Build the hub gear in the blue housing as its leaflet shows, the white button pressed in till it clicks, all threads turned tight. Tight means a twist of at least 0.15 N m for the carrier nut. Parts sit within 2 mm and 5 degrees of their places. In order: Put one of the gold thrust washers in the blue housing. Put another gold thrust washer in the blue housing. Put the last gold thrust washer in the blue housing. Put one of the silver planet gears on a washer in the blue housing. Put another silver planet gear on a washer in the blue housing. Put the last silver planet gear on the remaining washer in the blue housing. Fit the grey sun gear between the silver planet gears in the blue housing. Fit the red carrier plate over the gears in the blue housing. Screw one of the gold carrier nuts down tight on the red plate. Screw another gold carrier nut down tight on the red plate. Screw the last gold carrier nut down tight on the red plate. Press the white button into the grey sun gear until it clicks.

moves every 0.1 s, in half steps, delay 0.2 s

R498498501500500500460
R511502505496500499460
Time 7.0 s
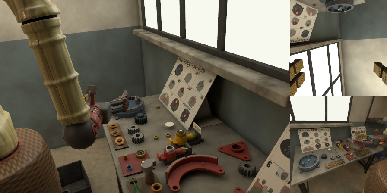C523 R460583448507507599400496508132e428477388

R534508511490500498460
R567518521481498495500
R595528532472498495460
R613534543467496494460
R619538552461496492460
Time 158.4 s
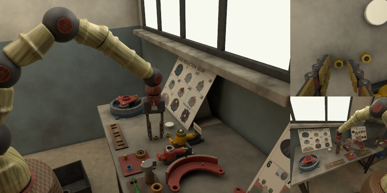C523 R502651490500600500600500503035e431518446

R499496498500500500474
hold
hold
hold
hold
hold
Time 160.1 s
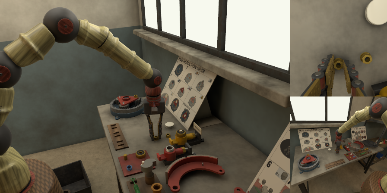C523 R502650490499600500600501503018e431517446

R497392503500460500500
R489382520500436500500
R473394541500420500500
R453424571500410500500
R439454594500406500500
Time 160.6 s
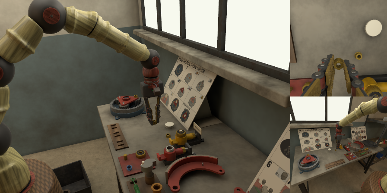C523 R498624496500600500587500548018e422508442

R430480608500404502500
R429492612501404502500
R429498610501404502500
R430498608504404501500
R430496608504404501500
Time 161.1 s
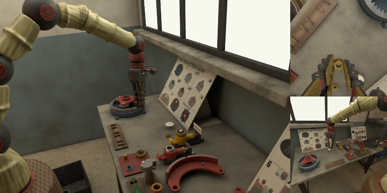C523 R483620521500600499531501595018e415508453

R430496608504404501500
R430498608502404500500
R432502607502406500500
R440516590502420500500
R454532567502440500500
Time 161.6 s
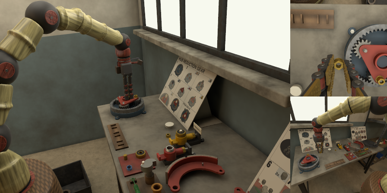C523 R465620549501600500450501587018e409513467

R474544537502464500500
R490542514502484500500
R500528500
R501508496502500500500
hold
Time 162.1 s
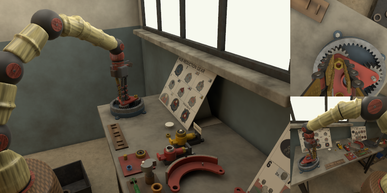C523 R459630559501600500426501568018e409519475

hold
hold
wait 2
R501496496
hold
hold
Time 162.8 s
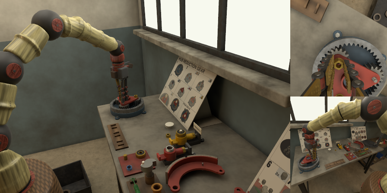C523 R459630559501600500426500568018e409519475

hold
R499498496
R500500494
R500502494
R499504496
R499504498
R499506498
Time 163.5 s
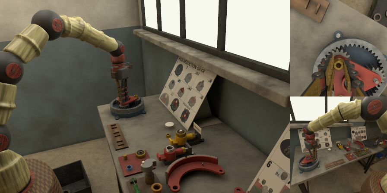C523 R459631558501600501426500568018e409519474

hold
R499502496500500502500
hold
hold
R499502496500550500500
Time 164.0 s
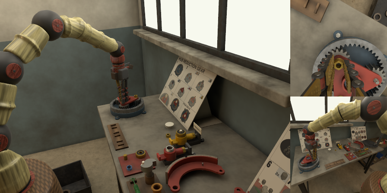C523 R459631559500600501426500568018e409520475

R499502496500598500500
R499502496500626500500
R499502496500628500500
R499502496500630500500
R499502496498630500500
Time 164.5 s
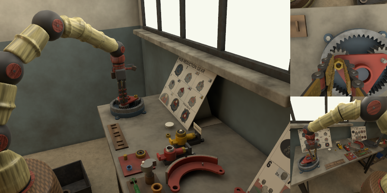C523 R459632558500600501493499600018e409520475

R499502496498630500500
R499502496500630500500
R499502496500630500500
R499502496498630500500
R499502496498630500500
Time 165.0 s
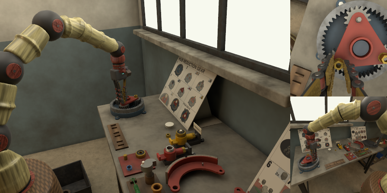C523 R459632559500600501586500551018e409520475

R499502496499630498500
R499502496500630498500
R499502496500630498500
R499502496500630500500
R499502496500630500500
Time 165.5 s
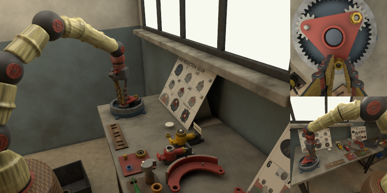C523 R459632559500600501583500445018e409520475

R499502496498630500500
R499502496498630500500
R499502496499630498500
R499502496499630498500
R499502496500630498500
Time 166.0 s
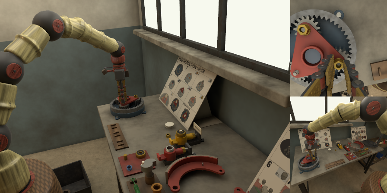C523 R459632559500600500487500401018e410520475

R499502496500630500500
R499502496500630500500
R499502496499630498500
R499502496499630498500
R499502496500624500510
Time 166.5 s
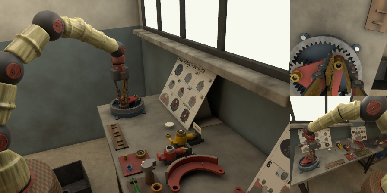C523 R459632559500600501405500468018e409520475

R499502496500586500509
R499502496500544500500
R499502496500516500500
R499496498
hold
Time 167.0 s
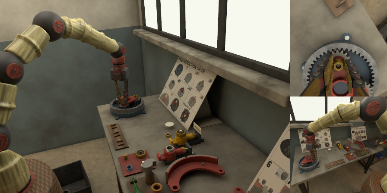C523 R459633558500600500404500530028e410520475

hold
hold
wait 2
R500492498500452500500
R500488498500404500500
R500486498500376500500
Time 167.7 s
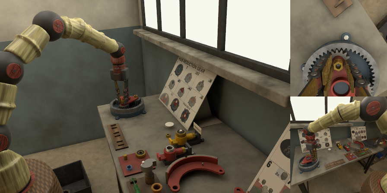C523 R459632558500600500404500529027e410520475

R501486496500374500500
R501490496500374500500
R500492498500374500500
R499496498500374500500
R499494498500374500500
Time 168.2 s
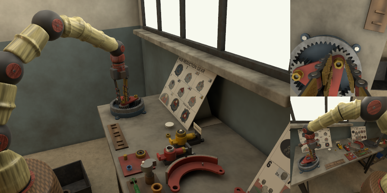C523 R459630558501600500428501431027e409520475

R499496496500376502500
R500496498500376502500
R500496498500374502500
R500496498500374500500
R499496496500374500500
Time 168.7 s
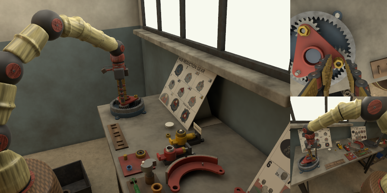C523 R459630559501600500528500404027e409519475

R499496496500374500500
R499496498500374500500
R500496498500376500500
R500498498500376500500
R500496498498374500500
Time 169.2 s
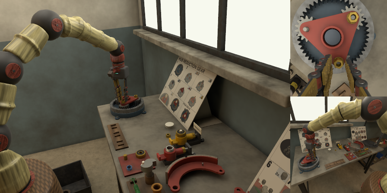C523 R459630559501600501600499491027e409519474

R499496498498374500500
R499496498500374502500
R499500496500374502500
R501502496500374500500
R499504496500376500500
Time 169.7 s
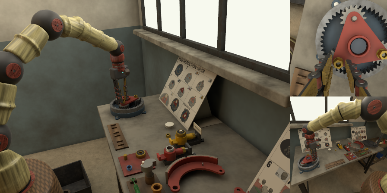C523 R459630559501600500563499578027e409520475

R499504498500382500481
R500502498500418500500
R500498498500458500500
R501496496500486500500
hold
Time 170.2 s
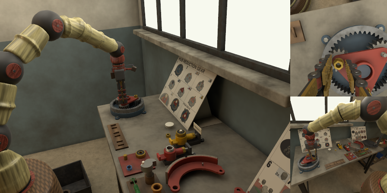C523 R459632559501600500478500598027e409520475

R499496498
hold
hold
hold
hold
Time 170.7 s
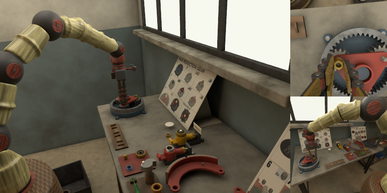C523 R459632559501600500474500597018e409520475

R499496498500548500500
R499496498500596500500
R499496498502624500500
R499496498502626499500
R499496498500626498500
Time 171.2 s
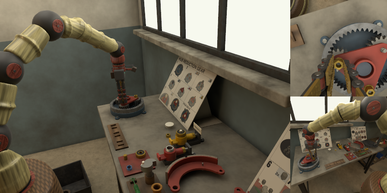C523 R459632558501600500515500599018e409520475

R499496498502626499500
R499496498502626499500
R500496498502626499500
R500496500502626499500
R500496500502626499500
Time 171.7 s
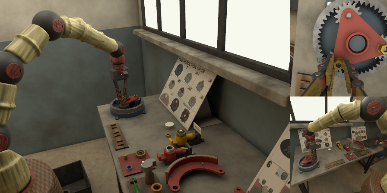C523 R459632558501600500595499532018e409520475

R500496500500626498500
R500496498500626498500
R500496498500624498500
R500496498502624499500
R500496498500626498500
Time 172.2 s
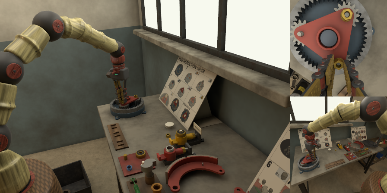C523 R459632558500600500572500431018e409520475

R500496498500626498500
R500496498501626496500
R500496498501626496500
R500496498500626498500
R501496496500626498500
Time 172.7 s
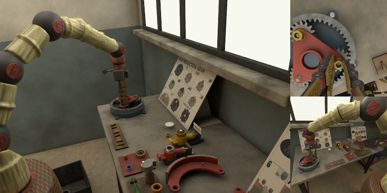C523 R459632559500600500472500404018e409520475

R501496496500626498500
R501496496500626498500
R501496496500626498500
R501496496500618498510
R501496496500582498509
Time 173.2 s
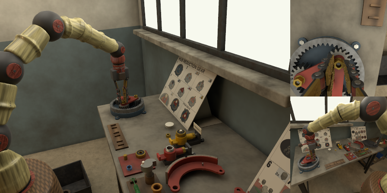C523 R459632559500600500402500480018e410520475

R499496496500542498500
R499496496500514498500
R499496498500504498500
hold
hold
